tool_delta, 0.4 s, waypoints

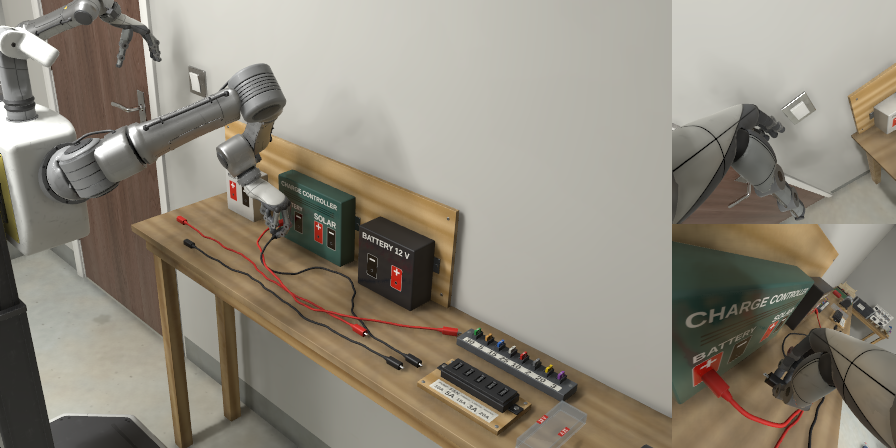R -147 915 1761, 3 100 5, 86 0 -51, 9, tips 17 38 134, 25 63 136, 6 63 135, -11 46 60. L -580 581 2202, 0 100 0, -73 0 -69, 104, tips 9 10 133, 25 -112 135, 6 -113 135, -11 -113 131. Base. Camera 1859, 0 45 89, 100 -1 0

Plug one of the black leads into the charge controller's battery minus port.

R525502510500498516491t500526489i498485494m500490495r500499501 L500500500 B500500500
